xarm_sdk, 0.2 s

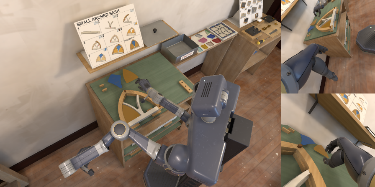R 543 -323 96, 58 -32 -74, 65 -36 67, 22, tips 15 28 124, 23 65 126, 6 65 125, -10 40 66, -22 39 59. L 520 341 140, -1 0 -100, -9 100 0, 96, tips 15 12 123, 21 -106 124, 4 -106 125, -13 -107 122, -28 -104 102. Base. Camera 145 538 1314, 23 -53 -81, -89 -45 4
right.set_servo_cartesian([542.6, -323.2, 96.5, 138.1, -0.1, 60.9])
right.set_gripper_position(197)
right.move_thumb(14.7, 28.0, 124.0)
right.move_index(23.3, 65.3, 125.6)
right.move_middle(6.3, 65.2, 125.1)
right.move_ring(-9.9, 40.3, 66.1)
right.move_little(-21.6, 39.4, 59.4)
left.set_servo_cartesian([520.4, 341.3, 139.7, 179.7, -0.3, -174.9])
left.set_gripper_position(850)
left.move_thumb(15.1, 12.0, 123.1)
left.move_index(21.1, -105.7, 124.2)
left.move_middle(4.0, -106.2, 125.3)
left.move_ring(-12.5, -106.9, 121.5)
left.move_little(-28.1, -104.4, 102.2)
base.move(0.0, 0.0, 0.0)

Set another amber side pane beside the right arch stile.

right.set_servo_cartesian([565.8, -364.6, 92.2, 134.5, -0.3, 61.0])
right.set_gripper_position(200)
right.move_thumb(14.7, 27.8, 124.0)
right.move_index(23.3, 65.4, 125.7)
right.move_middle(6.3, 65.4, 125.1)
right.move_ring(-9.9, 40.4, 66.5)
right.move_little(-21.4, 39.4, 59.5)
left.set_servo_cartesian([520.4, 341.4, 139.7, 179.7, -0.3, -174.9])
base.move(0.0, -0.3, 0.0)
